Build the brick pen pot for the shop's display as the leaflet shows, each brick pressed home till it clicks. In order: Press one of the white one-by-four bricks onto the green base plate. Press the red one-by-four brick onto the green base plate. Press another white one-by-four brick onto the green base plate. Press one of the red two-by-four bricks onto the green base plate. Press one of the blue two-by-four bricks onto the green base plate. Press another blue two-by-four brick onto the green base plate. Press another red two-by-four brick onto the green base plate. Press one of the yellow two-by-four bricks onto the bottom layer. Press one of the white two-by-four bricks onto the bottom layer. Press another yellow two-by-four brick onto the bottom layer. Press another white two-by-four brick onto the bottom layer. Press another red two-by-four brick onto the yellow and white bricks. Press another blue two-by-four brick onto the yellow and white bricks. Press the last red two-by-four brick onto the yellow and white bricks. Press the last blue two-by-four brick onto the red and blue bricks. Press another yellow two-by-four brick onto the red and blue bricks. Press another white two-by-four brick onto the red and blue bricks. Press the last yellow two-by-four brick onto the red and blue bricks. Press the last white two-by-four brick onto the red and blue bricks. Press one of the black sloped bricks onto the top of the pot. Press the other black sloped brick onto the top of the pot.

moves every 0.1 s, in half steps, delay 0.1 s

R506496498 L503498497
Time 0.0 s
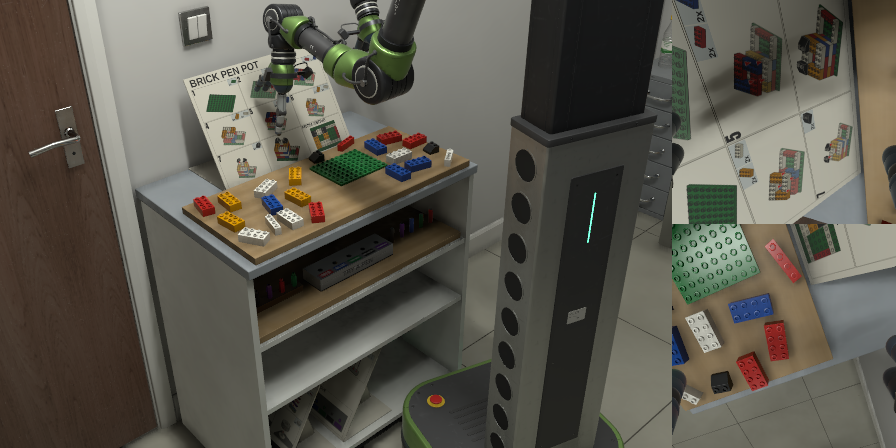C531 R516673739500600500460500592126t500425646i512574647m488574647e577594705 L452682706467588535532545417126t500575645i512426647m488426647e520638637

B500501505
B501502516
L502498499 B501504532
B502506547
R501498494 B502507558
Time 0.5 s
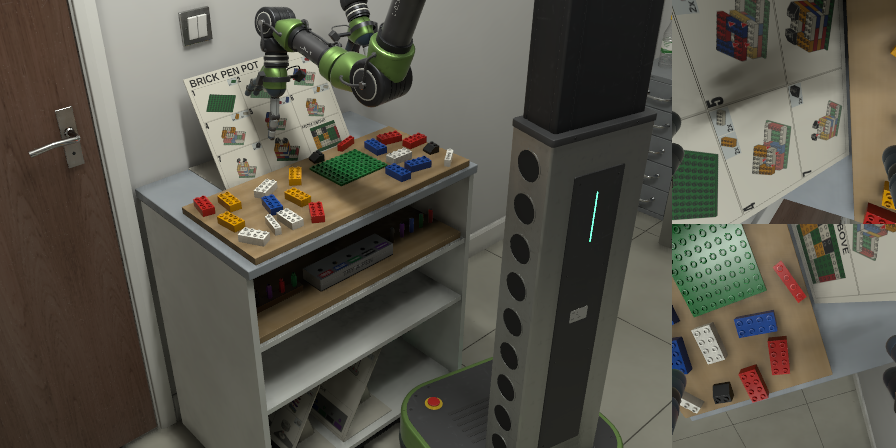C531 R505673732500600500453500588126t500425646i512574647m488574647e567594703 L443682693464588531539545420126t500575645i512426647m488426647e517638630

B503508566
B502509571
B502509572
B502509567
B503508559
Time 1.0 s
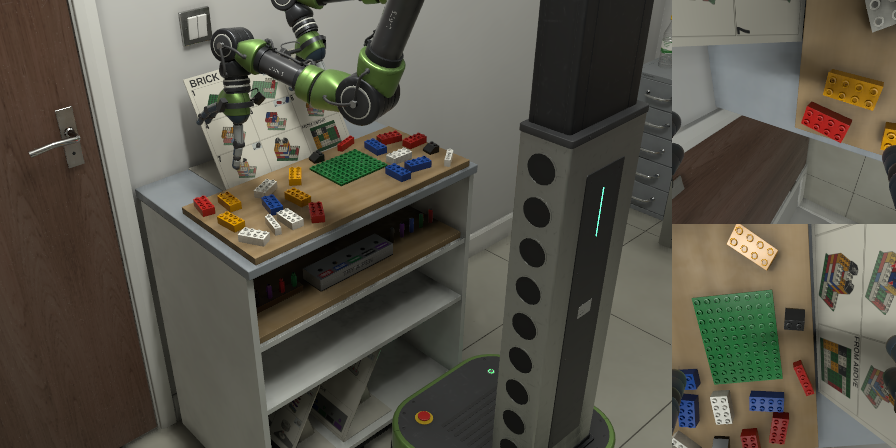C531 R474673703501600500432500573126t500425646i512574647m488574647e542594691 L423683650458588522558545432126t500575645i512426647m488426647e512638607

B502506547
B501504533
B500502516
hold
hold
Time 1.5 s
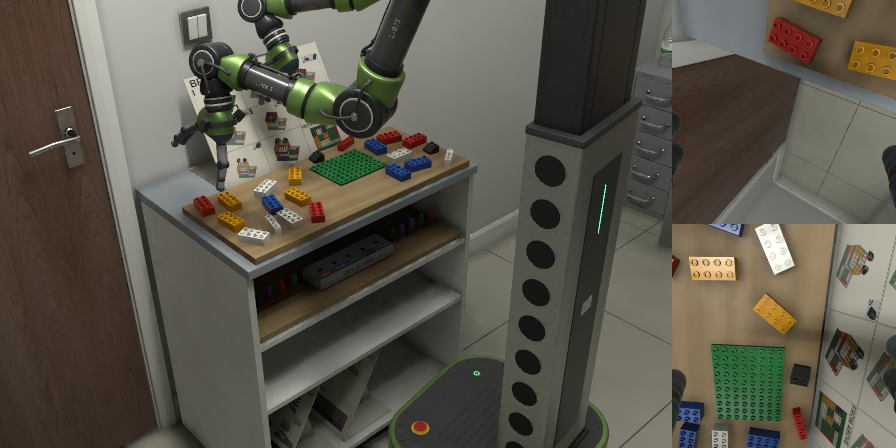C531 R463673689501600500425500566126t500425646i512574647m488574647e532594684 L419682631456588517565545438126t500575645i512426647m488426647e511638598

hold
hold
hold
hold
hold
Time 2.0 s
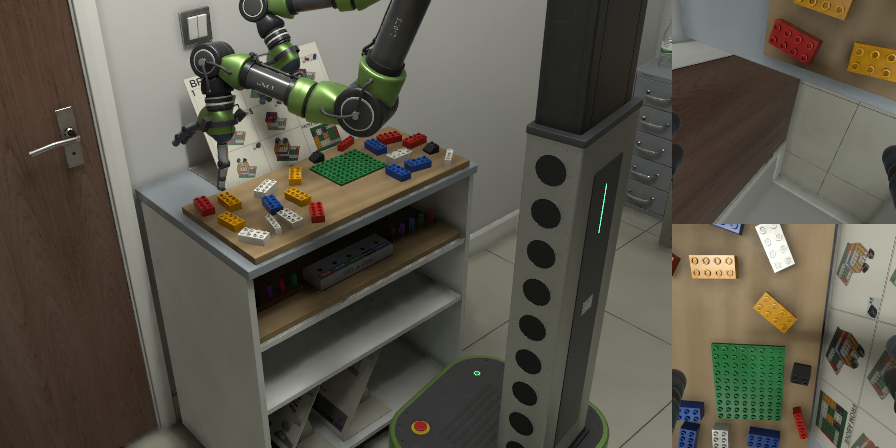C531 R464673689500600500425500566126t500425646i512574647m488574647e532594684 L419683632456588517565545438126t500575645i512426647m488426647e511638598

hold
hold
R507502499e496498501 L503504500e496504501
R506514498e496510501 L503516500e496516501
R506526498e496522501 L502528499e496528501
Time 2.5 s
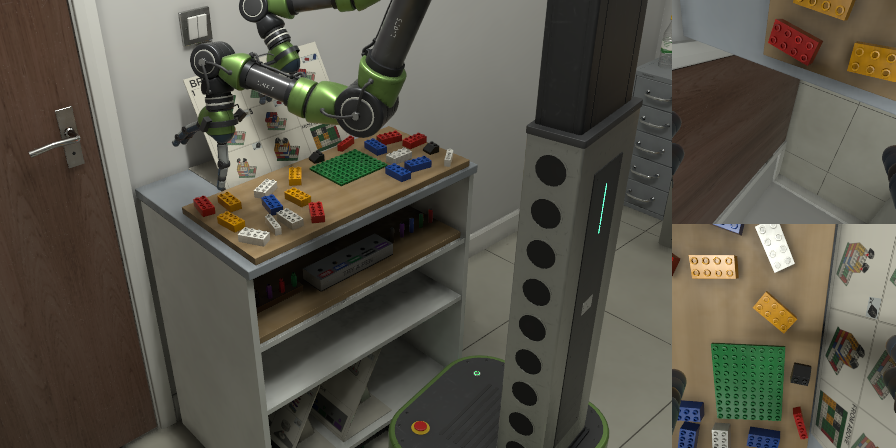C531 R464674689500600500425500566126t500425646i512574647m488574647e532594684 L419683632456588517565545438126t500575645i512426647m488426647e511639598

R504530499e497526503 L502530499e496532501
R506520501 L503520500
hold
hold
hold
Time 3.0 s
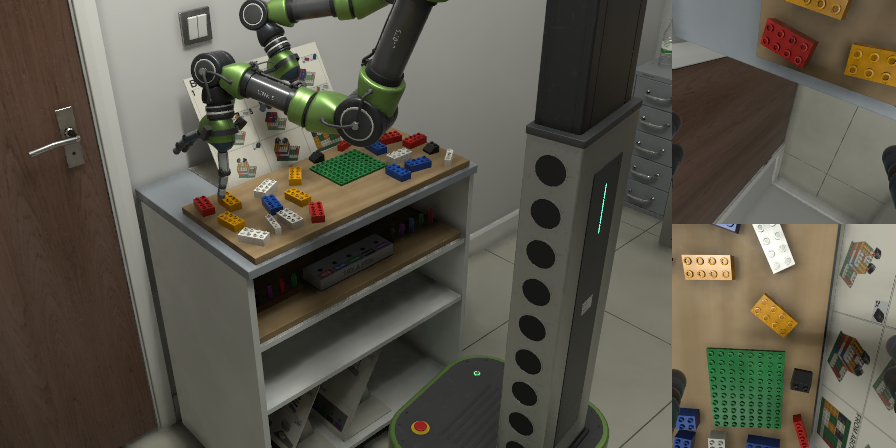C531 R464678689500600500425500566126t500425646i512574647m488574647e532599684 L419687632456588517565545438126t500575645i512426647m488426647e511643598

hold
hold
R502508506504478507500t500504500i500496500m500496500
R500520516507454512500t500512500i500488500m500488500
R500532526513422515500
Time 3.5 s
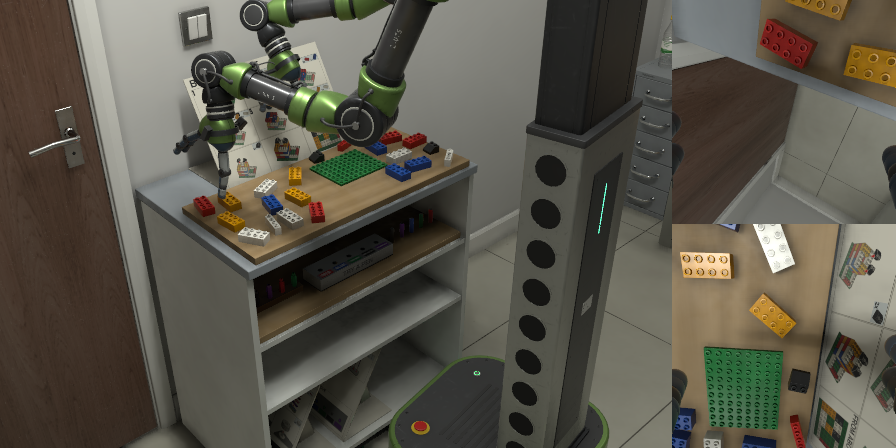C531 R463680690498600501419497559122t500430646i512569647m488569647e533599683 L419687632456588517565545438126t500575645i512426647m488426647e511643598

R506538532517400514500t500511499i500490499m500490499
R517538536517384504500t500511499i500490499m500490499
R531534537516376494500t500511500i500489500m500489500
R541530536516374484500t500512500i500488500m500488500
R547532534513374479500t500513500i500487500m500487500
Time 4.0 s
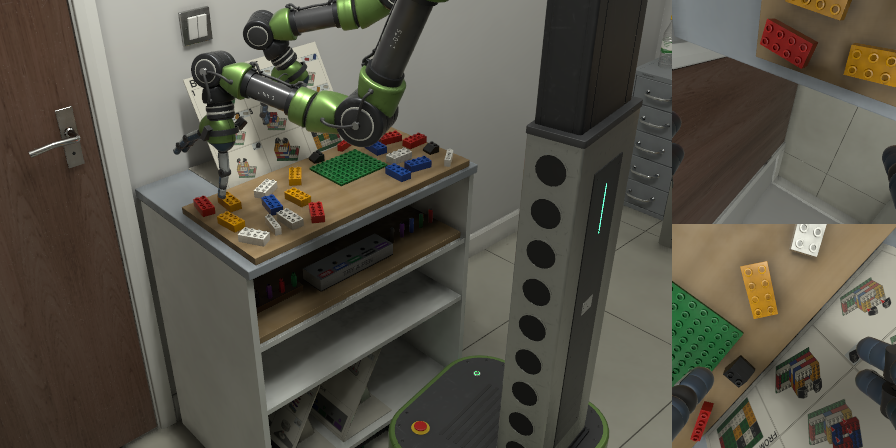C531 R465687697491599506401492488087t500448645i512551647m488551647e535604679 L419687632456588517565545438126t500575645i512426647m488426647e511643598

R548534536511376475500t500512500i500488500m500488500
R545536535508376472500t500512500i500488500m500488500
R542538535505374472500t500504500i500497500m500497500
R538540536504374471500t500515498i500488499m500488499
R535540539501374473500t500501500i500499500m500499500
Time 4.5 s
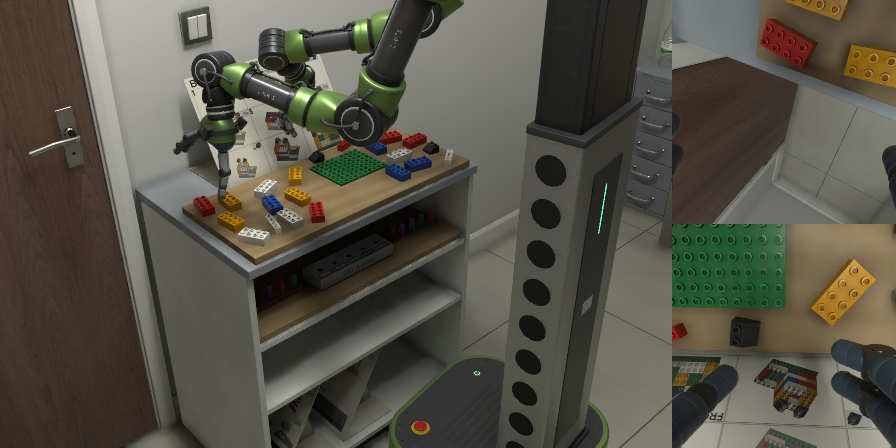C531 R473695704503600507444508417058t500463645i512538646m488538646e545618675 L419687632456588517565545438126t500575645i512426647m488426647e511643598

R532540538498374473500t500513498i500489499m500489499
R530540540495374473500t500497501i500500501m500500501
R528540539494378474500
R525534536494390477500
R520528530492408481500i500502500m500502500
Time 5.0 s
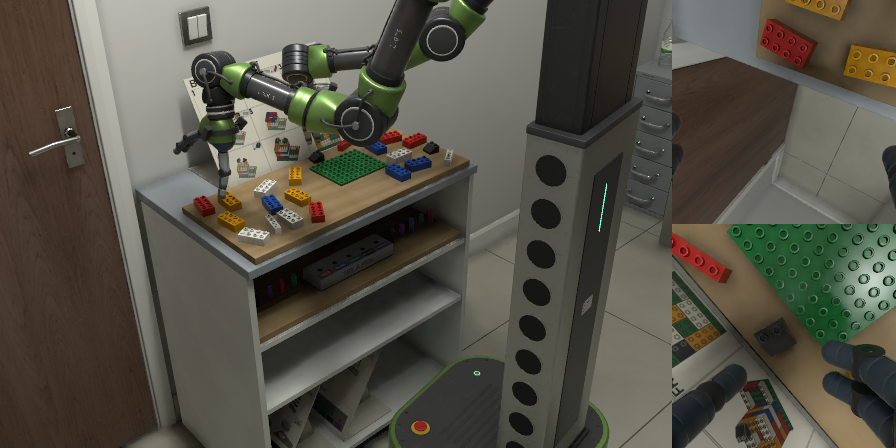C531 R478703711515598511525507403051t500465646i512533647m488534647e558631676 L419687632456588517565545438126t500575645i512426647m488426647e511643598

R514518520495440488500
R509510511498468494500
hold
hold
R503498500
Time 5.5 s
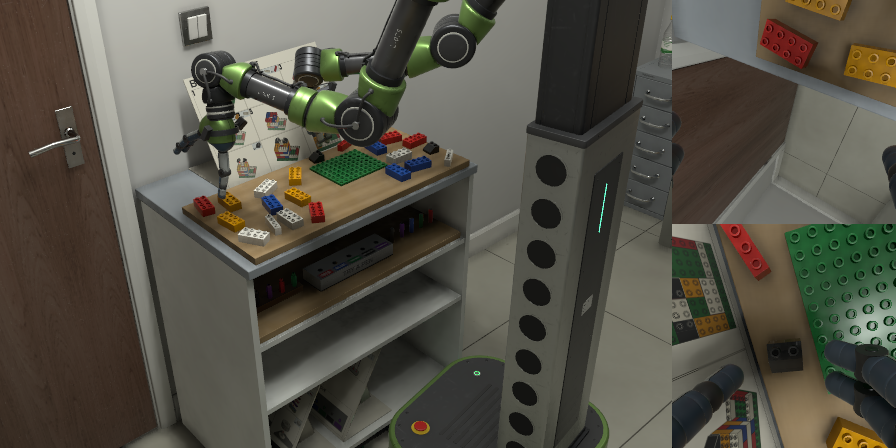C531 R480705714517598513550503413053t500465646i512535647m488535647e563633676 L419687632456588517565545438126t500575645i512426647m488426647e511643598

hold
hold
hold
R504498499
hold
hold
R504498499
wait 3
R501530504498498501500t500505500i500495500m500495500
R499560508
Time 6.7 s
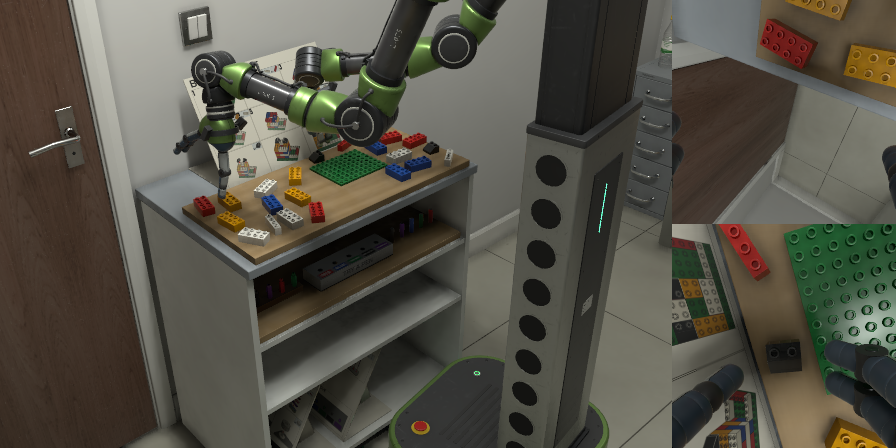C531 R480706714517598513550503413052t500465646i512534647m488534647e563634676 L419687632456588517565545438126t500575645i512426647m488426647e511643598

R499576508t500505500i500495500m500495500
R501570504500498500500t500505500i500494500m500494500
R501546502t500505500i500494500m500494500
R504524499t500505500i500494500m500494500
Rt500506500i500494500m500494500
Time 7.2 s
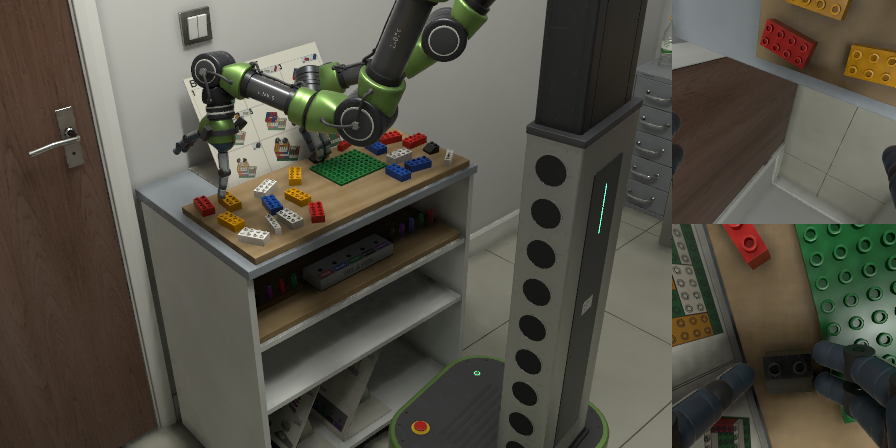C531 R479718715517598513551502414035t500473646i512525647m488525647e557629678 L419687632456588517565545438126t500575645i512426647m488426647e511643598

Rt500505500i500494500m500494500
R504500499t500506500i500494500m500494500
R503496500t500502499i500499499m500499499
R503476500t500514495i500490496m500490496
R503458500t500525488i500481492m500481492
